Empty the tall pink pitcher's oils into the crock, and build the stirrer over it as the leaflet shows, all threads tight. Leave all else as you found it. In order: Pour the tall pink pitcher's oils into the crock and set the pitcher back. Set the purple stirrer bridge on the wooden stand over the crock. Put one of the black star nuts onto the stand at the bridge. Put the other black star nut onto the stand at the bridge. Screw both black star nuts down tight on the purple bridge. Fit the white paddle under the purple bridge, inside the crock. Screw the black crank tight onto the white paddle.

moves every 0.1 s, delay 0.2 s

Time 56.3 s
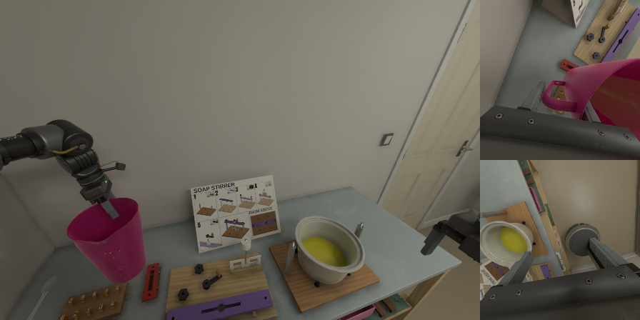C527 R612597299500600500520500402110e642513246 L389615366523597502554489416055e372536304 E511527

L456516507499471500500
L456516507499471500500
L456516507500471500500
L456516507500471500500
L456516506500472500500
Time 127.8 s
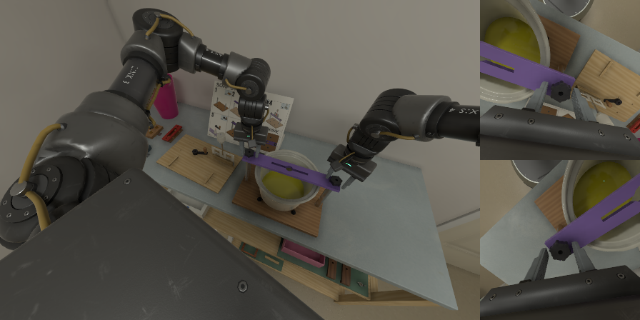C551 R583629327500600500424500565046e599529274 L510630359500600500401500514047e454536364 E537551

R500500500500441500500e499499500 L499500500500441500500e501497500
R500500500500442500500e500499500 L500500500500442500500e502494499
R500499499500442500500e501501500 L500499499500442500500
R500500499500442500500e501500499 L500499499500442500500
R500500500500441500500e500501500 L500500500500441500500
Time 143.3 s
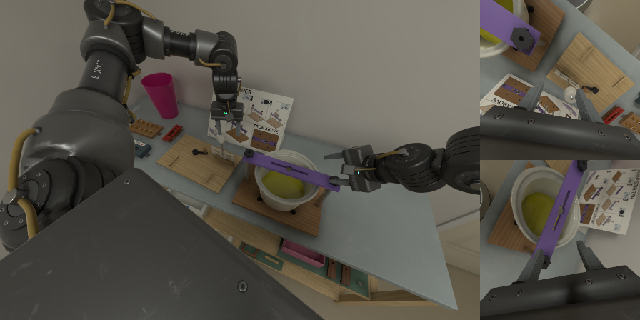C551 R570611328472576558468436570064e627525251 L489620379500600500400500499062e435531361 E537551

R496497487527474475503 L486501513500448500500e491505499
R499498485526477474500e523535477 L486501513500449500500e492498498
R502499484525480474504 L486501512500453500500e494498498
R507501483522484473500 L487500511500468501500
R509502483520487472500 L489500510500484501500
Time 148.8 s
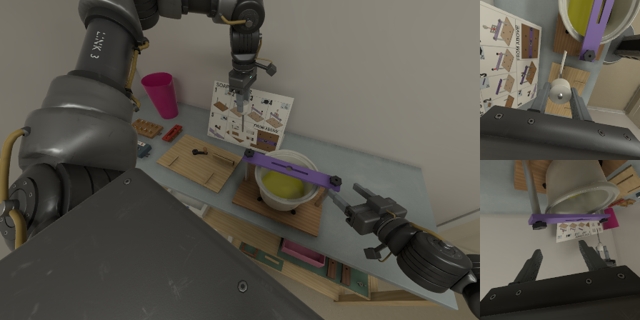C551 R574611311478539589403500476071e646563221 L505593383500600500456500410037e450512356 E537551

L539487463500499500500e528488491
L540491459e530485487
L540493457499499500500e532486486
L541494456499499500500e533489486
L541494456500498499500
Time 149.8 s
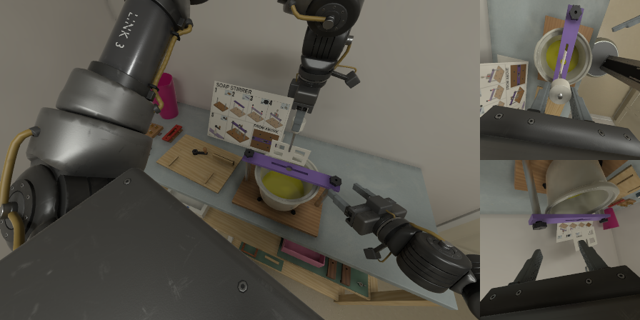C551 R574612311478539589403500476071e646563221 L544584345500600501460500408037e481500344 E537551

L500509500
hold
L499501500
L500500499
hold
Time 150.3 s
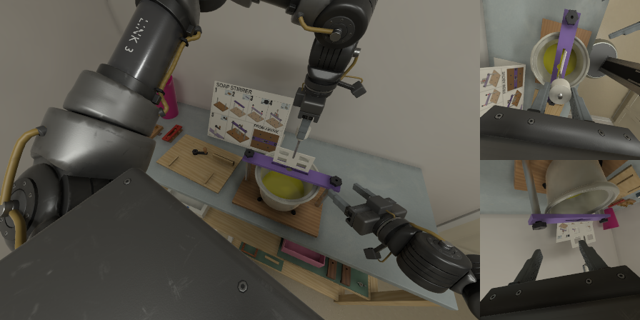C551 R574611311478539589403500476071e646563221 L546587343500600500460500408037e486502344 E537551

hold
L500503500
L501507500501499499500
L501512500
L501517500e503507503
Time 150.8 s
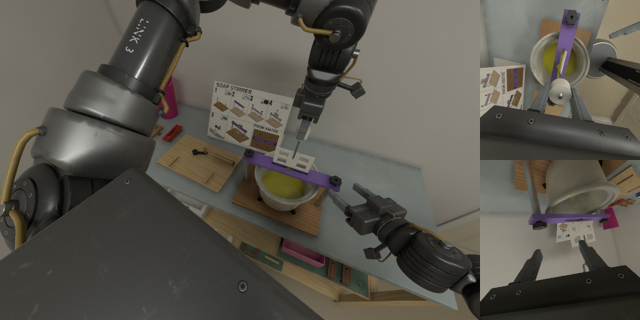C551 R574611311478539589403500476071e646563221 L546588343500600500460500408037e486503344 E537551

L500528500
L500537500
L499545500
L499548500
L499550500
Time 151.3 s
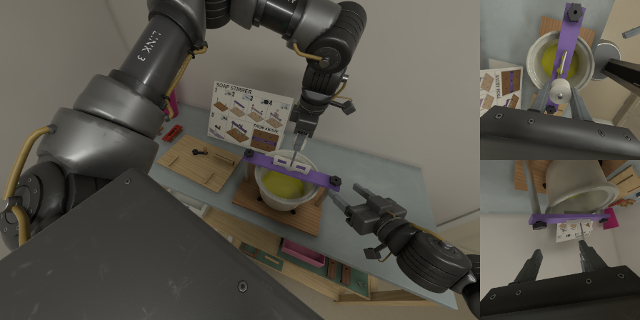C551 R574611311478539589403500476071e646563221 L546602343500600501461501408037e487509347 E537551

L500547499e511529506
L500537499
L500524499
L499515500
L500512500
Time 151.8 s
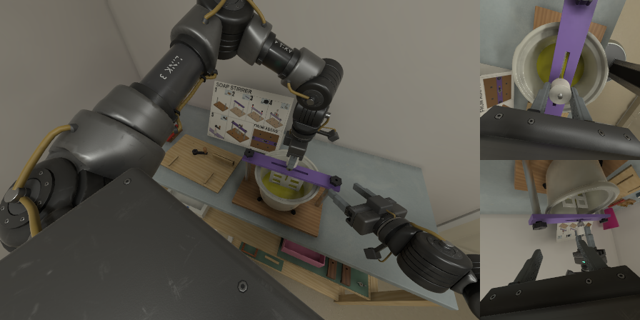C551 R574611311478539589403500476071e646563221 L546623343500600501461501408037e492524351 E537551

L500510500
L500508500
L500505500
hold
hold
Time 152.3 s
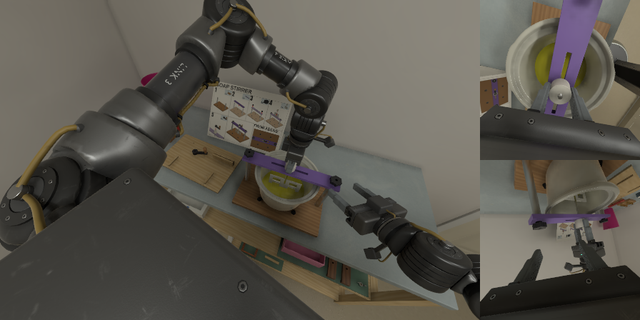C551 R574611311478539589403500476071e646563221 L546629343501600501461501408037e493528352 E537551

hold
L500501499500500500523
hold
hold
hold
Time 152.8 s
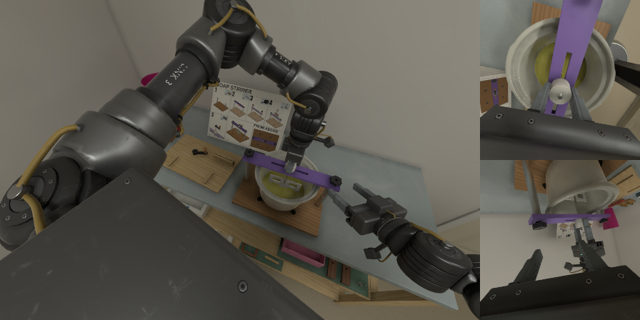C551 R574611311478539589403500476071e646563221 L546629343501600501461501408041e493529352 E537551

hold
hold
L499490500
L499479501
L495468505
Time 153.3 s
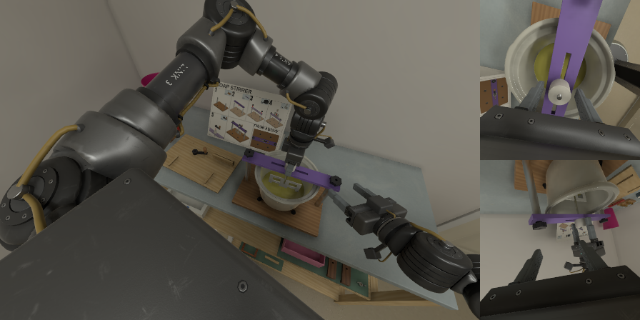C551 R574611311478539589403500476071e646563221 L546629343501600501461501408060e494529352 E537551

L489464511500499500500
L478473524500498501500e474479504
L469486535500496501500e467488509
L462495542500496500500e462496512
R499500502 L460498543500496500497e460501513
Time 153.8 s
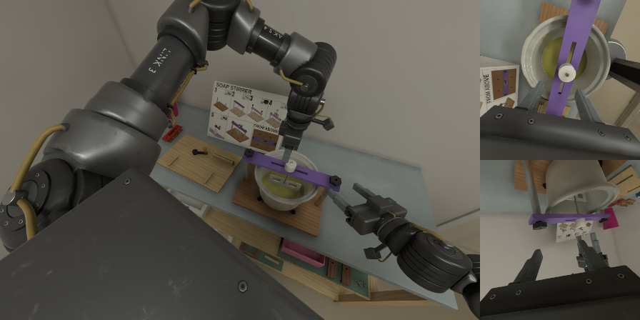C551 R574611311478539590403500476071e646563221 L540615350500600501462501407060e486520353 E537551

R495500504501501500500 L458502541500496500500e461502511
R488500507502503500500 L458506536500495500500e461508511
R478502514504505500500 L457510532500495500500
R468502522505507501500 L456514530500496500500
R461503528506508501500e460570537 L454520527500496500500
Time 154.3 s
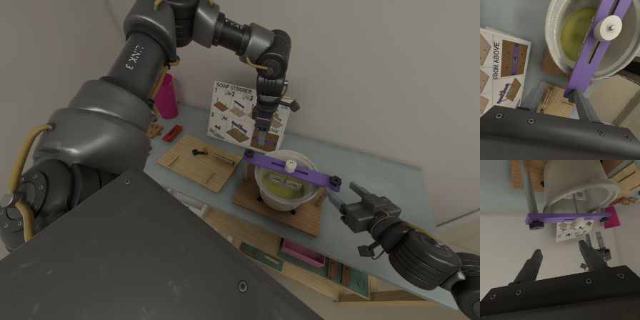C551 R571612313480537591402500479071e645566224 L520616369500600501470501405057e466520359 E537551

R458503529507509501500e445582535 L453524524500496500500e461524508
R459504528507509501500 L452526520500495501500
R463506526507509501500 L452527519500495500497
R474509522507507501500 L452527518500496500500e461525501
R486513517507504500500 L452527518500496500500e460529499
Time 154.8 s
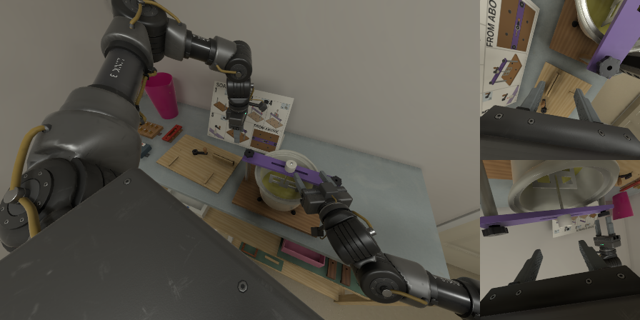C551 R552613326492528596400500492071e624598240 L497627381500600501477501403057e447530362 E537551

R496515514507502500500 L452527518500496500500e463527497
R499516512507501500500 L453528518500496501500e469521496
R501513510506500500500 L453528518500496500500e472520495
R500510506504500500500 L453527518500495500500e473522494
R500506503 L451528519500495500500
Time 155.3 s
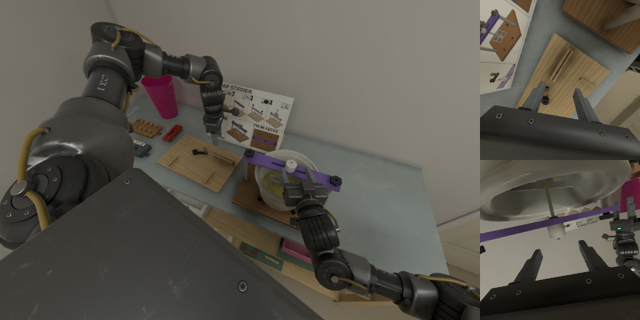C551 R546620334498517599400500498071e608613243 L473641390500600500484500401054e429542362 E537551

R499502501 L452528519501496500497
L453527519501496500497
L455525517500496500497
L465520513
L477513509e495513498
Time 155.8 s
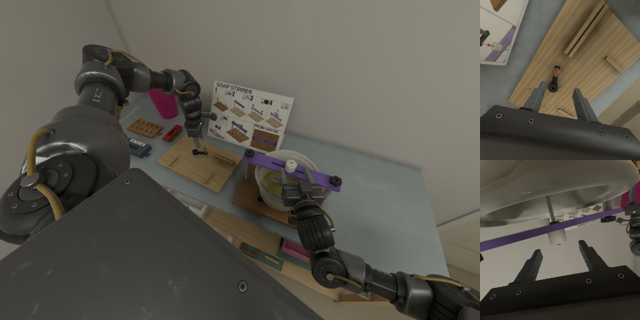C551 R546622335498514599400500497071e607614243 L449655400500600500491500400051e418552359 E537551

L489506504501499500500
hold
hold
hold
hold
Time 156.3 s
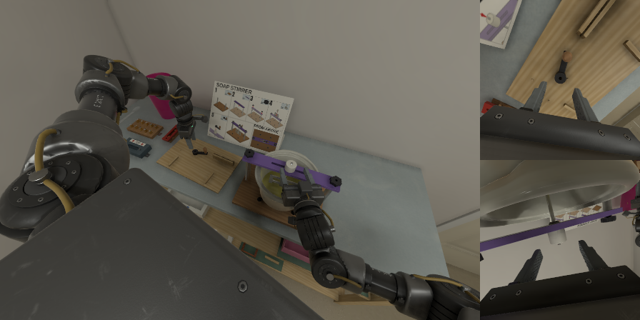C551 R546622335497514599400500497071e607614243 L441660403501600500494500400051e415557357 E537551

hold
R500503503502500500494 L501512500
R500506507504500500486 L501524499
R501510512505500500500 L501531499
R501511515506500500486 L500529500
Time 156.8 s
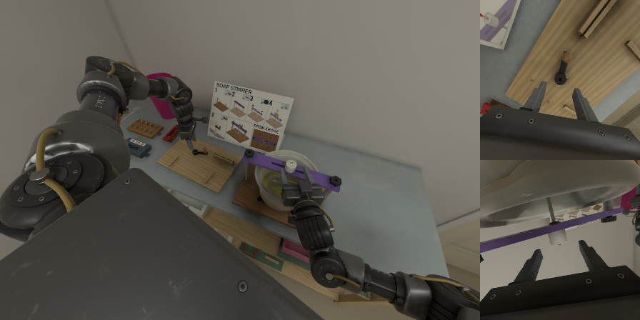C551 R546623336498513599400500497071e607614243 L441663403500600500494500400051e416558358 E537551

R501510515 L500524500
R500507514503500500500 L500517499
R500503511 L500508499
R500501508
R500500505
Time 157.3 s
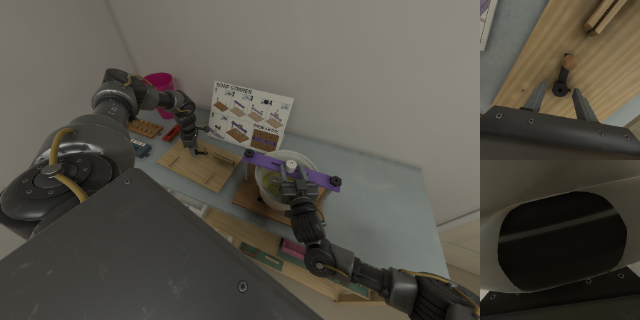C551 R546627343498505600400500498056e603616244 L441675402500600500494500400051e420566358 E537551

hold
hold
R500500499500500500460 L501500500500500500460
R500500499500500500460 L501500500500500500460
R501500499500500500460 L500500500500501500460
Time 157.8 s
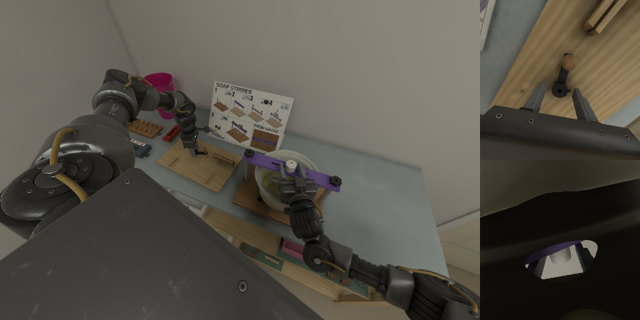C551 R546627345498505600400500498056e602615246 L441675402500600500494500400051e420566358 E537551

R501500500500500500460 L500500500500500500469
R500500500500500500490
R500500500500500500490
R500500500500500500490
hold
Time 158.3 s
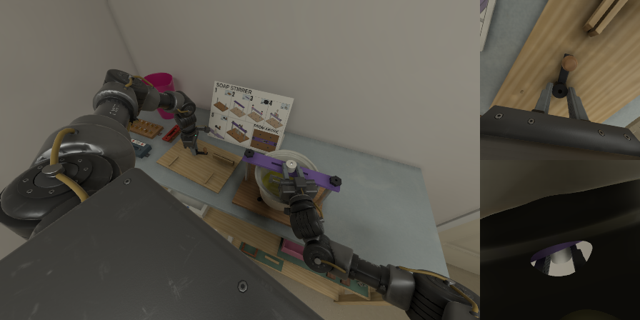C551 R546627345498505600400500498036e603615246 L441675403500600500494500400029e421566359 E537551

hold
hold
hold
L500487500
L502473499500501500500
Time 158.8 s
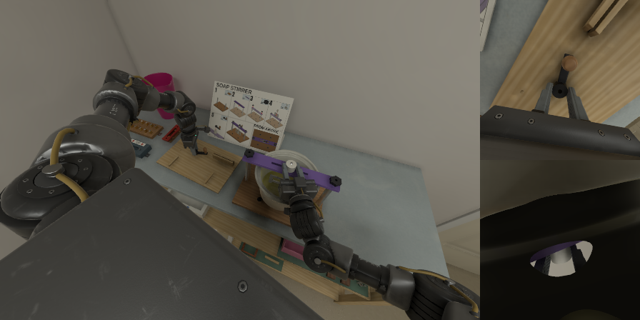C551 R546627345498505600400500498036e603615246 L441675403500600500494500400029e421566359 E537551

L512462495500502500500
L524460490500503501500e497474502
L538463485499504501500
L546467481499505500500
L550470480499506500500
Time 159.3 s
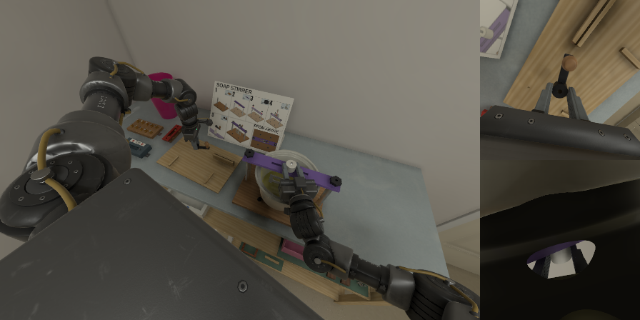C551 R547627345498505600400500498036e603615246 L448660400500600501491501400029e417558358 E537551

L551470480500506500500
L550470480500505500500
L551470479500506500500e528483507
L550471480499506500500
L551470480499506500500
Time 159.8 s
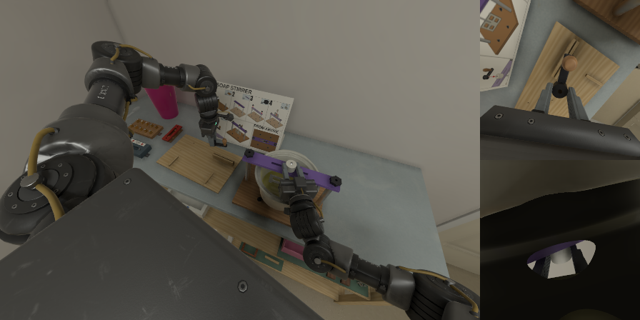C551 R546627345498505600400500498036e603615246 L472645390500600500481500402029e424550361 E537551

L551470480499505500500
L550471480500506500500e539475503
L550471480500506500500e541473501
L550470480500506500500e543470498
L550472478500505500500e543472495
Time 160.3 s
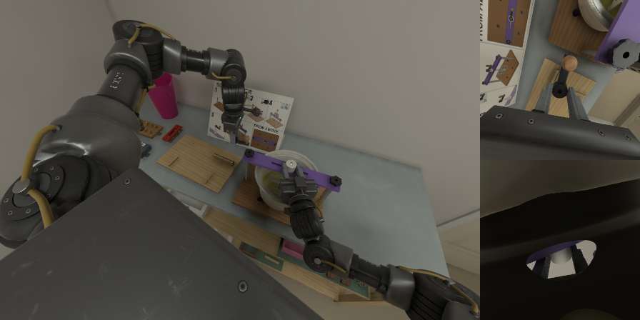C551 R546627345498505600400500498036e603615246 L497631380500600500471500404029e441541364 E537551

L549475476500505500500e542475493
L547479472500506500500
L546483469499506500500
L545489465499506499500
L544493461500506499500
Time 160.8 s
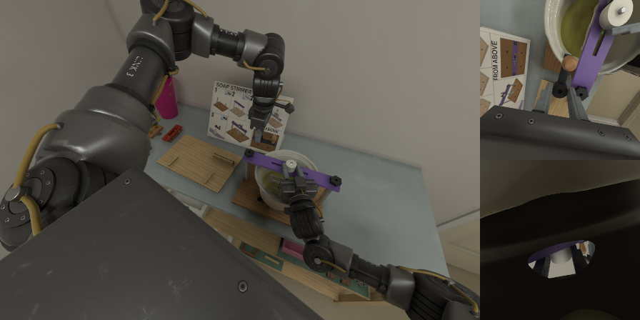C551 R546627345498505600400500498036e602615246 L521618369499600500462500407029e463528362 E537551

L542497458500506500500e543490485
L541500456500505500500e545487481
L538501459500505500500e541491481
L532501465500504500500e533498485
L521500477e521500490
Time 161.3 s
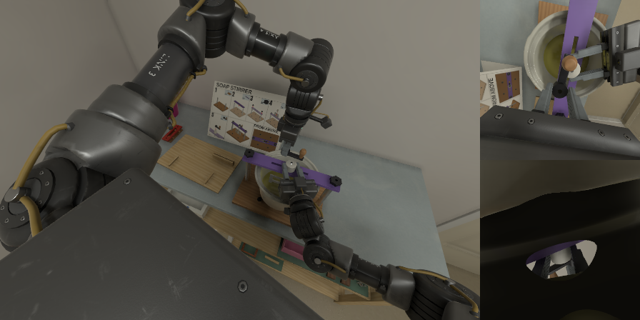C551 R546627345498505600400500498036e602615246 L543616349500600500453500412029e484524355 E537551

L511500488
L504500495
hold
hold
hold
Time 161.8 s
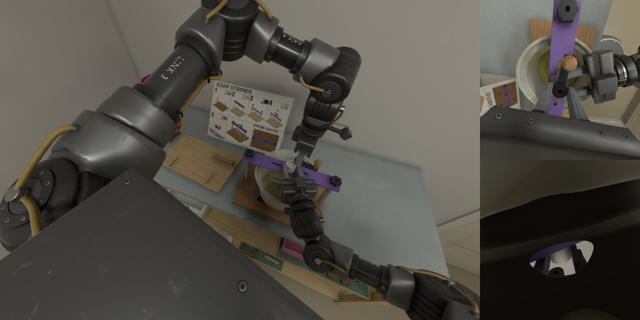C551 R546627345498505600400500498036e603615246 L551616340500600500451500413029e495524350 E537551

L496501503
L493503505
L490505507
L490506507
L493506505
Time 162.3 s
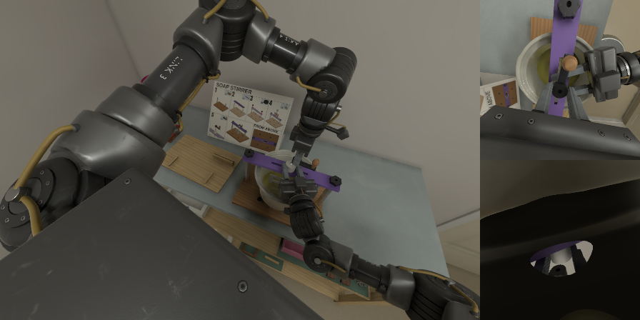C551 R546627345498505600400500498036e602615246 L549617341500600500451500413029e494524351 E537551

L497506502
L500505500
L500504499
L500502500
L500501500
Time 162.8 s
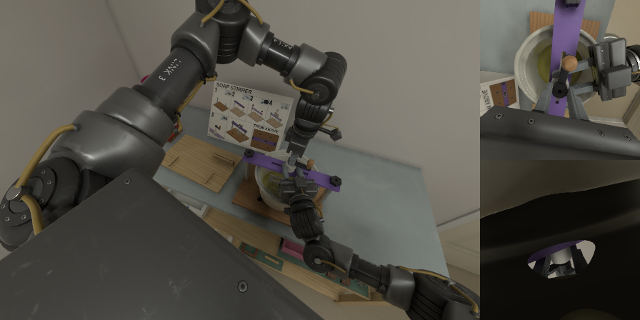C551 R546627345498505600400500498036e603615246 L547620343500600500451500413029e491526353 E537551

hold
hold
L500501500500523500500
L500501500500546500500e501491497
L500501500500559500500
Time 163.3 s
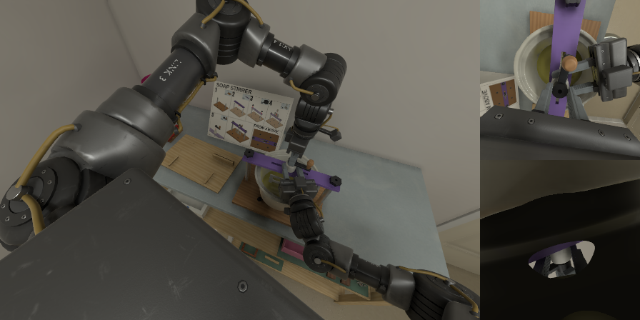C551 R546627345498505600400500498036e603615246 L547620343500600500449500414029e491527353 E537551

L500501500500560500500
L500501500500560500500e503488494
L501501501500556500510
L501501501500536500500
L501501501500516500500
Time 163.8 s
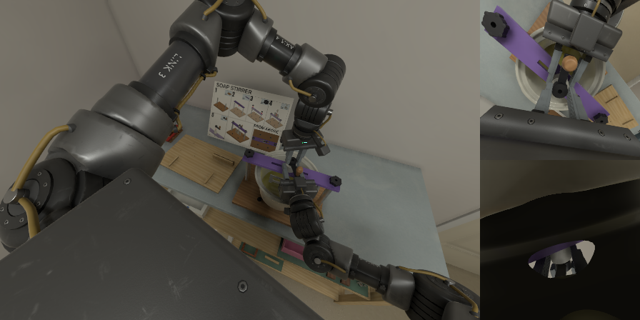C551 R547627345498505600400500498036e603615246 L547620343500600500400500495029e493522351 E537551

hold
L500498500
L500494499
L501490498500499500485
L506491491
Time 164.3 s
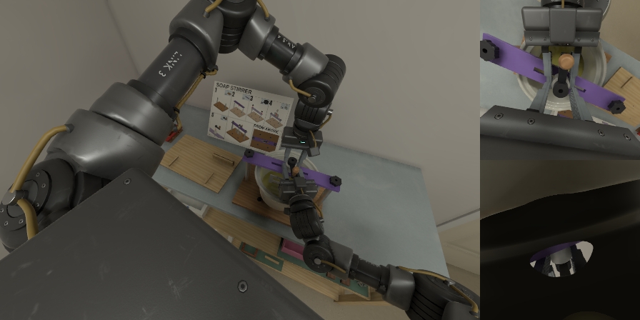C551 R546627345498505600400500498036e602615246 L547620343500600500402500519039e493520350 E537551

L513494482500500500470
L518498476
L519499475500500500490
L515500480
L510500486
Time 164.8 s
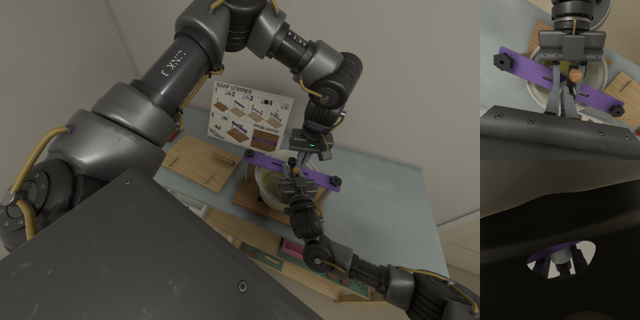C551 R546627345498505600400500498036e603615246 L552617336500600500402500518000e497518347 E537551

Le506498495
L501500498
hold
L500500500
hold
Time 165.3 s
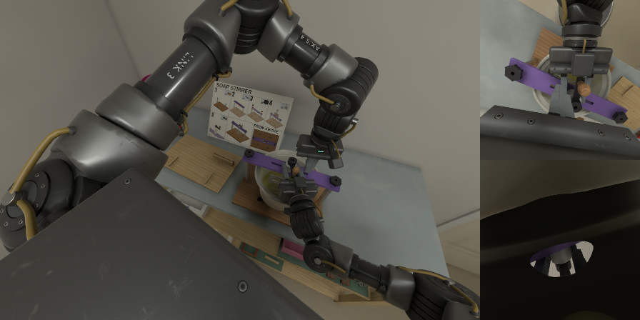C551 R546627345498505600400500498036e602615246 L556617331500600500402500518000e502518344 E537551

L490500497500498500500
L473500492500495500500
L458500494500493500500
L452500505500492500500
L456500520500492500500e459497519
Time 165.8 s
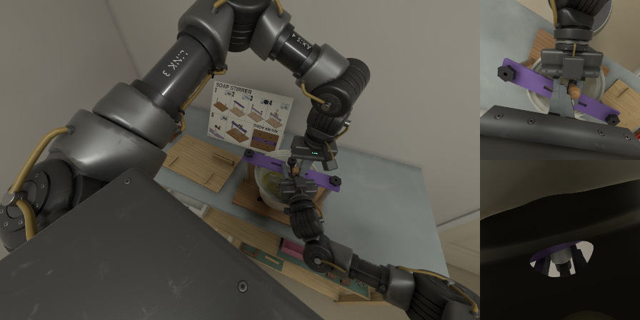C551 R546627345497505600400500497036e602615246 L549617329500600500401500514000e499518345 E537551

L466500533499491500500e461498516
L481500541499491501500
L496500547500492501500
L512500545500492500500
L526500540500492500500
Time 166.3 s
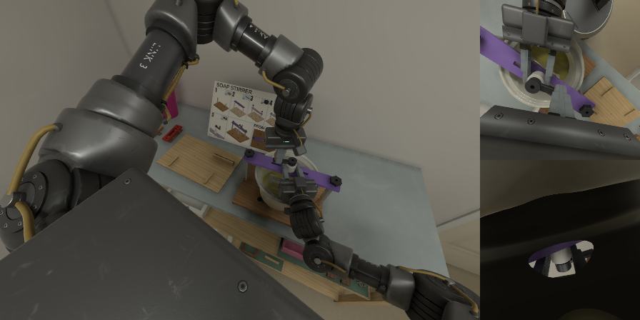C551 R547627345498505600400500498036e603615246 L533617343500600500400500499000e481517354 E537551

L537500528501491500500
L546500513501492500500
L548500496501492500500
L545500481501492500500
L536500469501491500500e533503481
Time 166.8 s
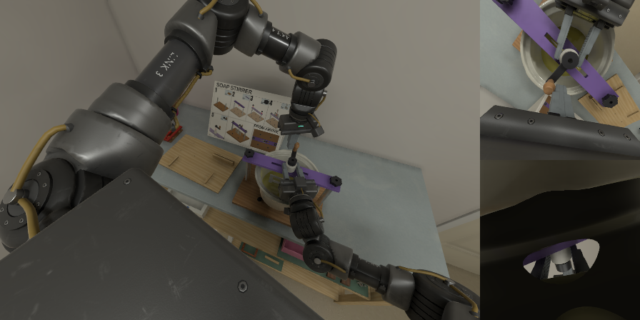C551 R546627345498505600400500498036e603615245 L548617357500600499401500485000e490522352 E537551

L522500459500491500500e521499486
L506500454500492499500
L490500453500492499500
L476500459500492500500
L464500470500492500500
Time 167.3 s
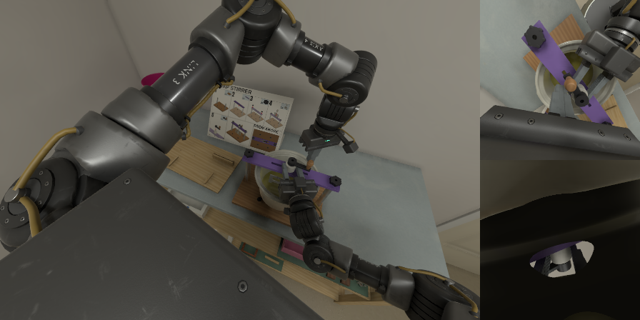C551 R546627345498505600400500498036e602616246 L560617339500600500404500471000e503523345 E537551

L456500485500492500500
L452500500499491500500e462496519
L456500516499491500500e460497518
L463500529499492501500e460499517
L476500540500492501500e467501513
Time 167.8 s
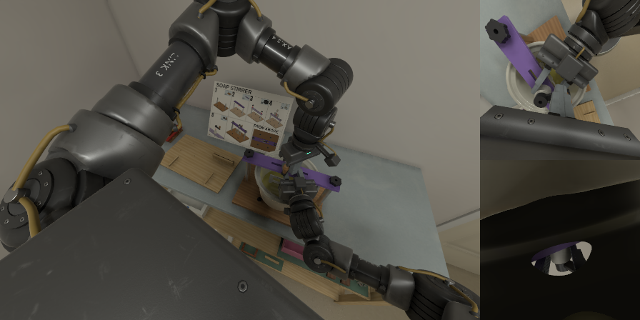C551 R546627345498505600400500498036e602615246 L541617330501600500410501457000e492522351 E537551

L490500546500492501500e478504509
L507500546500492500500e495504503
L521500542500491500500e512504497
L535500532500491500500
L545500518501492500500
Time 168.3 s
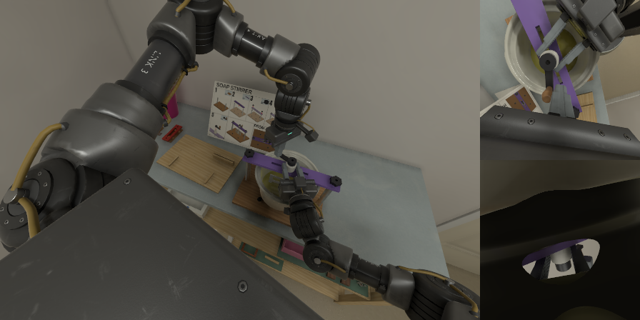C551 R547627345498505600400500498036e603615245 L535617350500600500416500445000e479523356 E537551

L548500502501492500500
L547500487501492500500
L538500472500492500500
L526500460501492500500
L511500454501491499500
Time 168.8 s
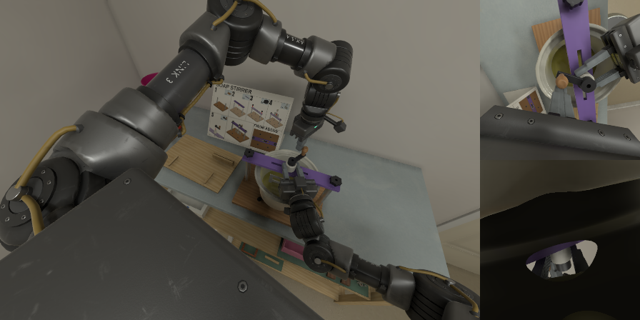C551 R546627345498505600400500498036e602615246 L556617354499600500425499434000e496526350 E537551

L496500453500491499500e501498499
L480500458499492500500e491496505
L467500466499492500500
L457500480500492500500
L453500495500492500500e465493517
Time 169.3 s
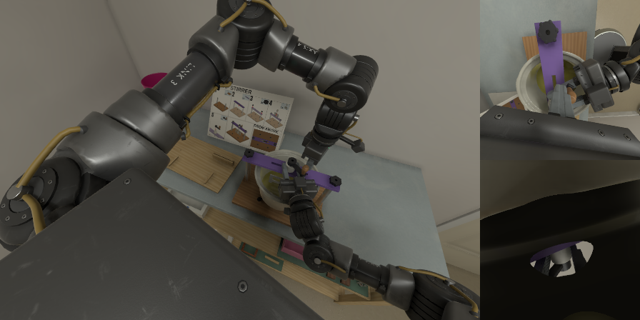C551 R546627345498505600400500498036e602615246 L556618332500600500436500423000e502527347 E537551

L454500511500492500500e461487515
L460500525499491501500e460490514
L471500537499491501500
L485500546499492501500
L501500547500492500500
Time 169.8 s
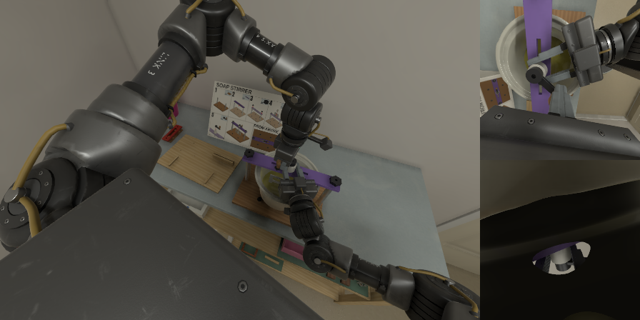C551 R546627345498505600400501498036e603615246 L535618335501600500448501415000e485523355 E537551

L517500543500492500500
L532500534501491500500
L543500523501491500500
L547500507501492500500e545503482
L546500491500492500500
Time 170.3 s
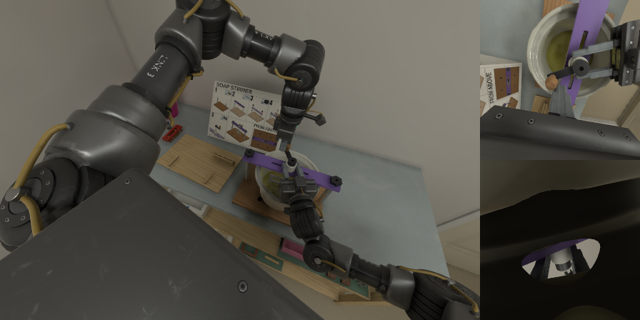C551 R547627345498505600400500498036e603615246 L541618356500600500461500408000e482526356 E537551

L541500476501492500500
L531500463500492500500
L516500456500492500500
L501500453500491499500
L485500456501491499500e494491501
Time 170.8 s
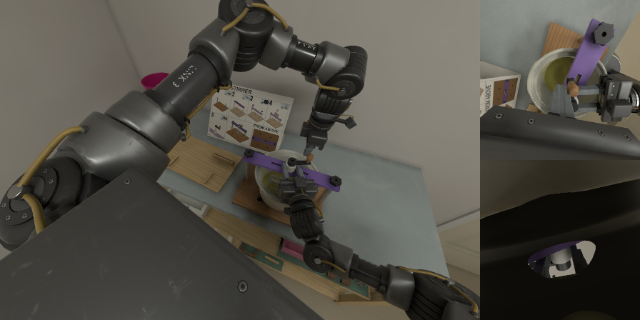C551 R546627345498505600400500498036e602615246 L559618349499600500472500404000e501528348 E537551

L471500463500492500500e485486505
L460499476499492500500e476489511
L453500490499492500500
L453500507499492500500
L457501521499492501500
